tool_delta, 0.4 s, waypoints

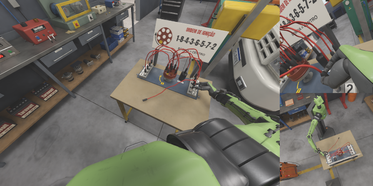R 439 580 460, -80 42 42, 48 4 88, 3, tips 14 34 124, 16 59 125, 6 45 63, -10 43 55. Base. Head -18 56. Camera 698, 0 83 56, 100 0 0

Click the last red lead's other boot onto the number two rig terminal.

R488499502496509502497t503516495i502485495m500500500r500500500 B500500499
